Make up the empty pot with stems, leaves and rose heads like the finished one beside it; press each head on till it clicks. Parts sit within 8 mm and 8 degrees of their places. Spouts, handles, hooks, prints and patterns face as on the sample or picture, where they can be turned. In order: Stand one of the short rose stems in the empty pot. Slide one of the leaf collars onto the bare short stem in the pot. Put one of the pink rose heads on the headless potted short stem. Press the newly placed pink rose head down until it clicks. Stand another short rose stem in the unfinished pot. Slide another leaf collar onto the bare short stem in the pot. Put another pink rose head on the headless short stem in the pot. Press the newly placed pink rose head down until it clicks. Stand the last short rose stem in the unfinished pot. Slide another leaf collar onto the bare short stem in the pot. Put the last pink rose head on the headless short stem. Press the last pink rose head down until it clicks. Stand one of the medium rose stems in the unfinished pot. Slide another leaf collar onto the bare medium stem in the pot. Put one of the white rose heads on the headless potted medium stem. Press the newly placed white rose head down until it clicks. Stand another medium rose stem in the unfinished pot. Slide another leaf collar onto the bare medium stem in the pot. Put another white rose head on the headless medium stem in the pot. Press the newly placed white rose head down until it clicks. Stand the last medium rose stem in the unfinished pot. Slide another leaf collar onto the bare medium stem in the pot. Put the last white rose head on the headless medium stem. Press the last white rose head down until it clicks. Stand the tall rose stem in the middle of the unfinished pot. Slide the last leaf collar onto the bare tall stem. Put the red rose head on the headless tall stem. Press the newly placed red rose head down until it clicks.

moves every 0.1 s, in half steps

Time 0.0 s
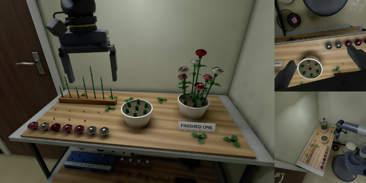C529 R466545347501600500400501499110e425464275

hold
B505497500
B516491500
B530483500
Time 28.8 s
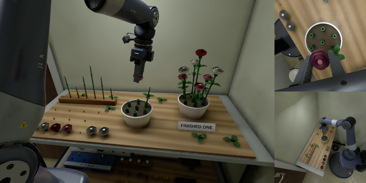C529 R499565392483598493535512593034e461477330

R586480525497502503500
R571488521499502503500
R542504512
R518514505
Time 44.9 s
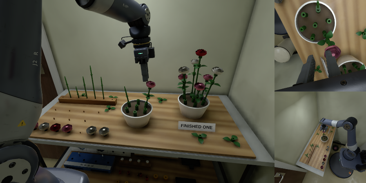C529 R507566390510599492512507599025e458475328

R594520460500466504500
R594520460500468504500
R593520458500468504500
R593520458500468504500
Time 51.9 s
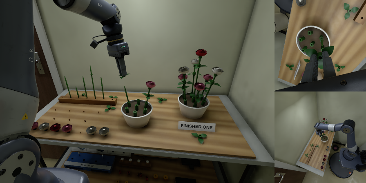C529 R481564401516598488449519584013e447475332

R490528502
R501516497
R501504497
hold
hold
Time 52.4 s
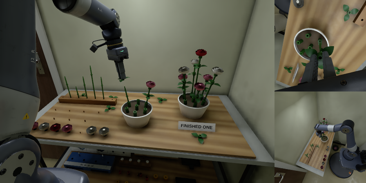C529 R480568402515598488449518584013e447476334

hold
hold
R503500497
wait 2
R502498499
hold
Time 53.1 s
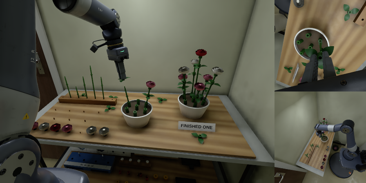C529 R480568401515598488449518584013e448476334

R499502498
R499514498501500497500
R500526496
R504530494501500497500
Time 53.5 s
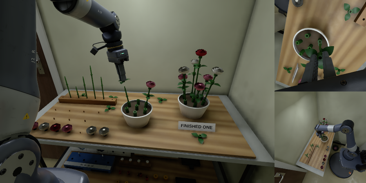C529 R480570401516598488449519584013e448476334

R505526496
R505520496
R503512497
hold
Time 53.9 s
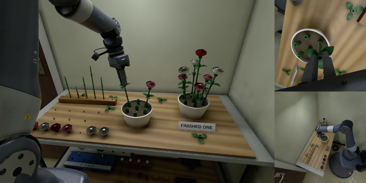C529 R481575400517598488449519584013e448477336

hold
hold
R503516497
R506534495
R508544494
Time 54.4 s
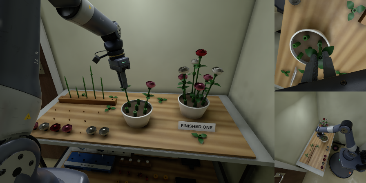C529 R481578400517598489449519584013e449478337

R508542494
R506532495
R505520496
R503510497
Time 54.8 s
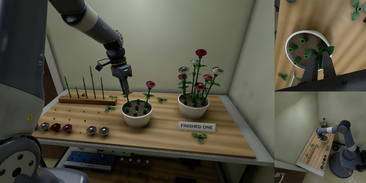C529 R483586399517598489449519584013e450480340

R501502497500500500512
hold
hold
hold
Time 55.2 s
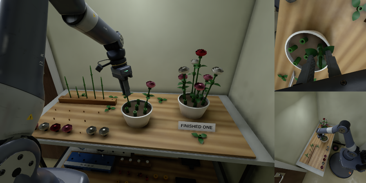C529 R483587399517598488449519584025e451480340

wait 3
R496478502
R493456503
R486438504
R481432502
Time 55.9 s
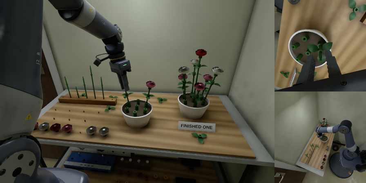C529 R481579400517598489449519584025e449478337

R464446494501502502500
R444472483501506502529
R423500471503512503500
R409520462507516506500
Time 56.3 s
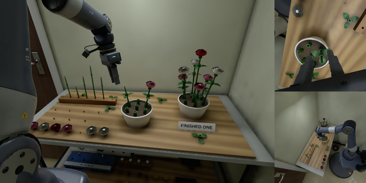C529 R470572397516598489453517587036e443473330

R403532456508518507500
R406536457508518507500
R409540458508520507500
R409544458508520507500
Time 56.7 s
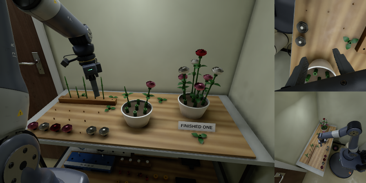C529 R449580388510599494465510593054e437470324

R410546459506518508500
R412548460506518508500
R415554461506518508500
R419560462506518508500
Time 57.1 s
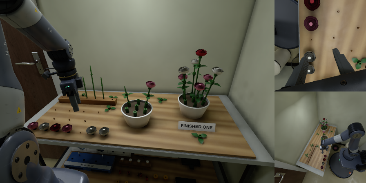C529 R430591380504600497478503597054e432470323

R433562469505514506500
R450562476503510507500
R473550488502506504500
R489534496
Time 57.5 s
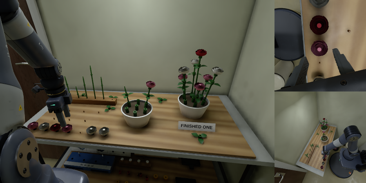C529 R418603374500600500486500599054e427473329

R499516498501500502500
hold
hold
hold
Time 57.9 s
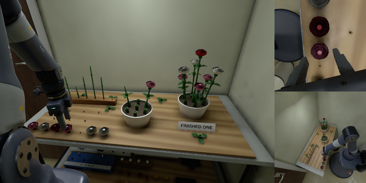C529 R418606374500600500486500599054e426474331

R499514498
R498528496
R499536498
R500534500
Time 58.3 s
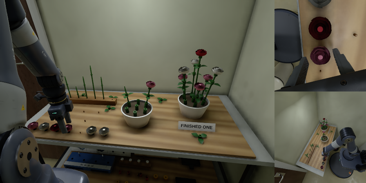C529 R418612374500600500486500599054e425476336

R500526500
R500516500
hold
hold
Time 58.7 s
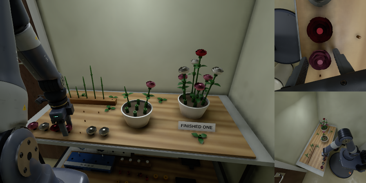C529 R418615374500600500486500599054e425478339

R502498499500500500478
hold
hold
hold
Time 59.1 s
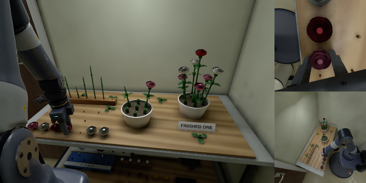C529 R418615374500600500486500599039e425478339

hold
hold
hold
hold
R502480499
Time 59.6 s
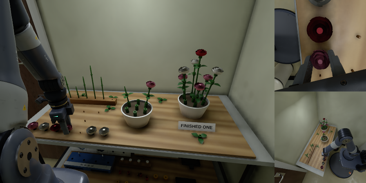C529 R418615374500600500486500599034e425478339

R502458499
R504432500500502500500
R512414501499504498500
R531408510498508496500
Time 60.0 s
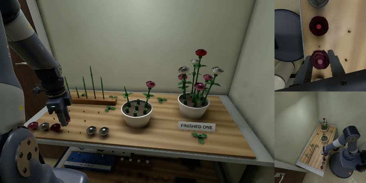C529 R418604375500600500487500599034e427472328

R550414519496512495500
R565424528495514494500
R574432533496516491500
R582440536496516491500
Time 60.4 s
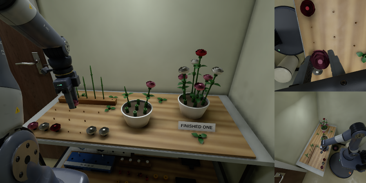C529 R432584380505600497498503600034e433468319

R584446537496516491500
R585452539496516491500
R585454539496516491500
R587456538498516490500
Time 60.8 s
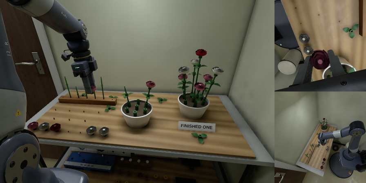C529 R450573389510599493510506599034e437469321

R590458539498516490500
R590460539498516490500
R589464537498514490500
R578472533499510494500
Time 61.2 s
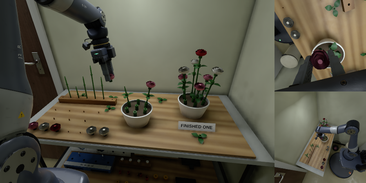C529 R467566396515598490521507598034e443472328

R564486526500508496500
R541502514
R521514504
R508510499
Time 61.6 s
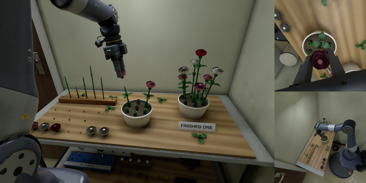C529 R480565401517598488526507596034e447475332

hold
hold
hold
R498516501
R499532503
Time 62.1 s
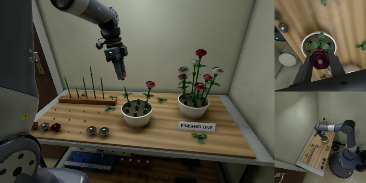C529 R480568401517598489526507596034e447475333

R503536501
R505532498
R505524496
R502514495
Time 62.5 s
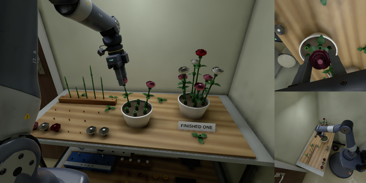C529 R480574401517598489526507596037e448477335

R501506497
R501502497500500500494
hold
hold
R500498500
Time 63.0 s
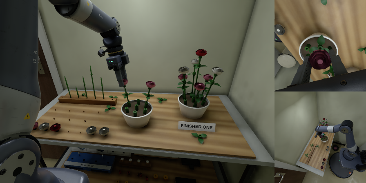C529 R481575401517598489526507596039e448477335

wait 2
R499498498
hold
R499500498500500500506
R501502497
R501506497500500500510
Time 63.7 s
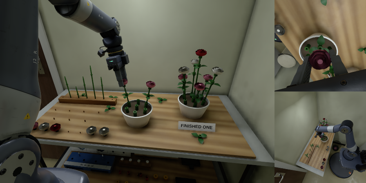C529 R480575401517598488526507596039e448477335

hold
hold
R502498499
hold
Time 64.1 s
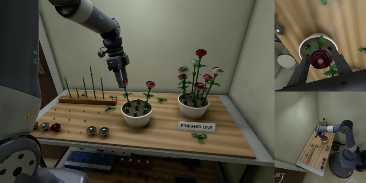C529 R481575401517598488526507596049e448477336

R500490500
R496480500
R494472501
R495472502
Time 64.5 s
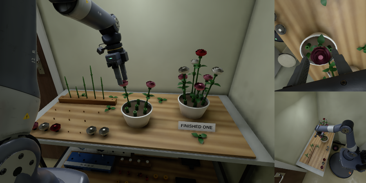C529 R480572401517598489526507596049e447476335

R496478502
R498486501500500500463
hold
R501500497
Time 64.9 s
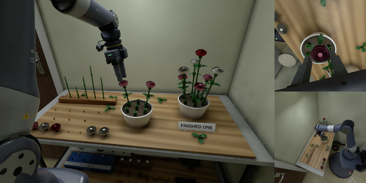C529 R479569402517598489526507596034e447476334

R501504497
R503506497
R503508497
R503510497
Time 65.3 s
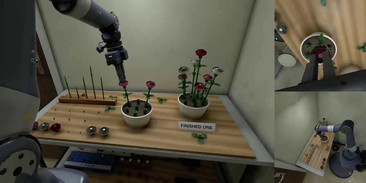C529 R480570401517598488526507596012e447476334

R501512497
R503512497
R503512497
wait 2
R497492499
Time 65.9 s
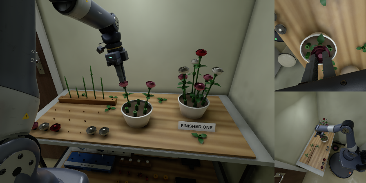C529 R480571401518598489526506596012e447476334

R491470504
R470446516501494502500
R446436526500486504510
R424448536499478507500
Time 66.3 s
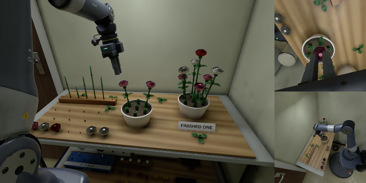C529 R474561405517598489521507598013e445475333

R410470543500472509500
R402486546500470511500
R400496547500472511500
R403504548502472510500
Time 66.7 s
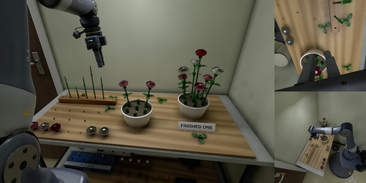C529 R453557415512599492500508600022e438477338

R402510546502470510500
R404514545502470510500
R402522546504470509500
R406532544503470507500
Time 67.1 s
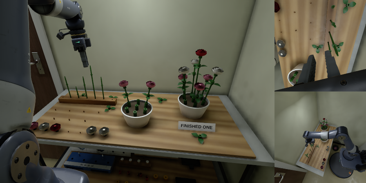C529 R432561426507600496477506597022e432482345

R411544542503470507500
R422560537504472509500
R433572532504472509500
R454578520503478507500
